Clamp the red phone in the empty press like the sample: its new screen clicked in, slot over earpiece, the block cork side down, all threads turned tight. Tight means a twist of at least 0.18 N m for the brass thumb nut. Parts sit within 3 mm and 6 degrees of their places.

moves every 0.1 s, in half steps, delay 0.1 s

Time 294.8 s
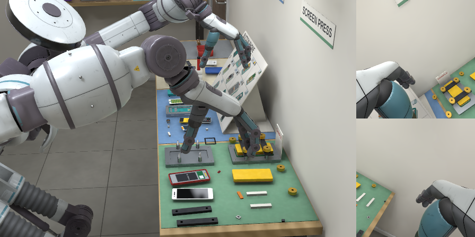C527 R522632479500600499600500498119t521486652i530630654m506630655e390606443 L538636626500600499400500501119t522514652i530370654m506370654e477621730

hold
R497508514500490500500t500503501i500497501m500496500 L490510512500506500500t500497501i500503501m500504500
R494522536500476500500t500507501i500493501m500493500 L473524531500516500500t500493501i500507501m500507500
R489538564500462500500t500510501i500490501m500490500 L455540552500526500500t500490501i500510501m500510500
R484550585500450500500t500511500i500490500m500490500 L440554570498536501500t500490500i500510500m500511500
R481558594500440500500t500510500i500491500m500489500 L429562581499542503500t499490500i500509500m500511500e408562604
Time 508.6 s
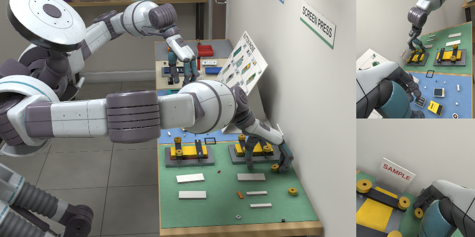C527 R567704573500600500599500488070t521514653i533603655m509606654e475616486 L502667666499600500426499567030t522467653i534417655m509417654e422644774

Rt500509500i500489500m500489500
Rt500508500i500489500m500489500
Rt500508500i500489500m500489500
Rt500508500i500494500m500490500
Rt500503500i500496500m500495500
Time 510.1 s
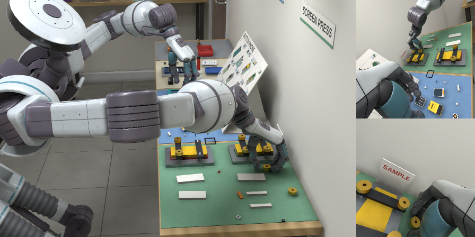C527 R567703573500600500599500488034t521531653i534585655m509585655e474615486 L502667666499600500426499567030t522467653i534417655m509417654e422644774

R500490500
R500496500
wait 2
R502502499m500499500
R504504499
R506506498
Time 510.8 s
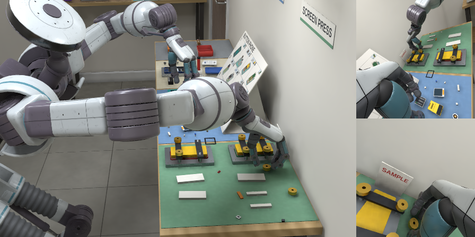C527 R567701573500600500599500488034t521531653i534585655m509585655e474615486 L502667666499600500426499567030t522467653i534417655m509417654e422644774

R504508499
R502510499
R500510500
R500508500
R500508500
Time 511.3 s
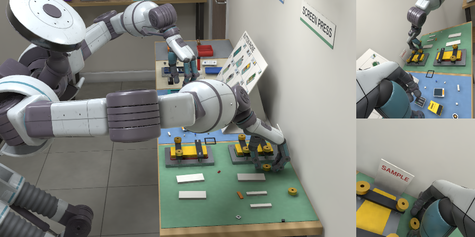C527 R568704573500600500599500488034t521531653i534585655m509585655e475616486 L502667666499600500426499567030t522467653i534417655m509417654e422644774

R500510500
R500500500
hold
Ri500499500
hold
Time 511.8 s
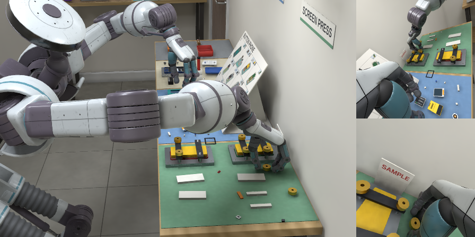C527 R568704573500600500599500488034t521531653i534585655m509585655e475616486 L502667666499600500426499567030t522467653i534417655m509417654e422644774

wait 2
Rt500501500i500498500m500499500
Rt500504500i500495500m500495500
Ri500494500
Rt500504500i500494500m500495500
Rt500504500i500494500m500495500
Ri500494500m500495500
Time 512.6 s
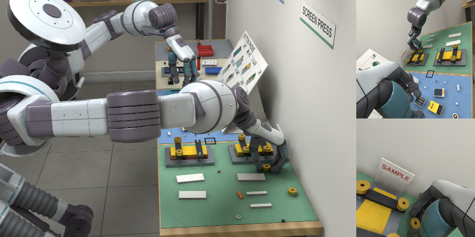C527 R568704573500600500599500488023t521536653i534578655m509579655e475616486 L502667666499600500426499567030t522467653i534417655m509417654e422644774

Rt500504500i500494500m500495500
Rt500501499i500498499m500499499
Rt501506499i499497499m500498499
Rt501510497i499496498m500497498
Rt501511497i499495498m500496498
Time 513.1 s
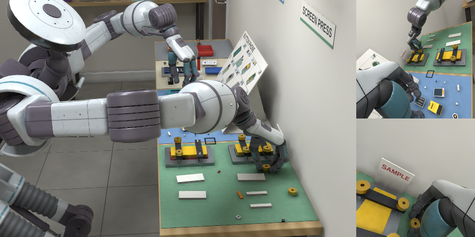C527 R568704573500600500599500488018t521537653i534575655m509576654e475616486 L502667666499600500426499567030t522467653i534417655m509417654e422644774

Rt501511497i499494498m500495498
hold
hold
R500478500
R498452501
R498428501
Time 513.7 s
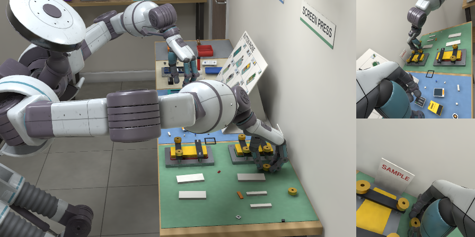C527 R568701573500600500599500488017t522538653i534575655m509576654e474613486 L502668666499600500426499567030t522467653i534417655m509417654e422644774

R494416502500496500500
R470414506502482499500e465470474
R440424511500464500500e453484453
R414450514500448500500
R396472518501436502500
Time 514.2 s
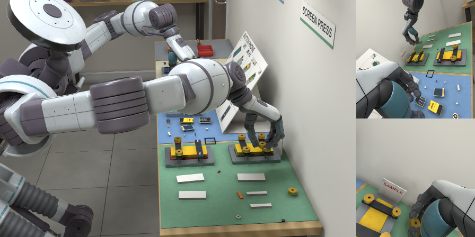C527 R559680575501600500600499507017t522538653i534575655m509576654e464607477 L502667666499600500426499567030t522467653i534417655m509417654e421644774

R386492520501430502500e442522434
R387500522501430502500e447532436
R390508520501434504500e458536449
R401514519503440503500e465536457
R413522519503448503500e475534466
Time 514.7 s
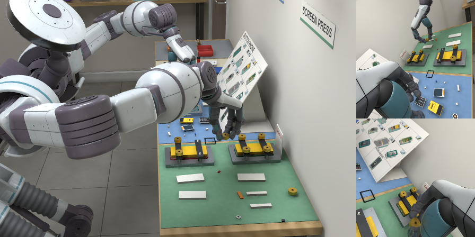C527 R530679580501600499577500563017t522538653i534575655m509576654e451614462 L502667666499600500426499567030t522467653i534417655m509417654e421644774

R429528515501456504500e487534477
R452540509501470504500e495528487
R474548505501484502500e502524493
R489548504501492502500
R496538501
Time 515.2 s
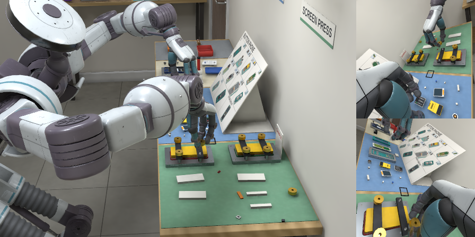C527 R516688583500600500556500583017t522538653i534575655m509576654e449621459 L502667666499600500426499567030t522467653i534417655m509417654e421644774

R500520500
hold
hold
R500500500
R500504500
R499508498
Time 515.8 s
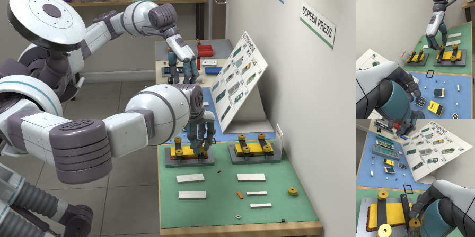C527 R515692583500600500555500583017t522538653i534575655m509576654e450622459 L502667666499600500426499567030t522467653i534417655m509417654e422644774

R500510500
R500510500
R500500500
hold
hold
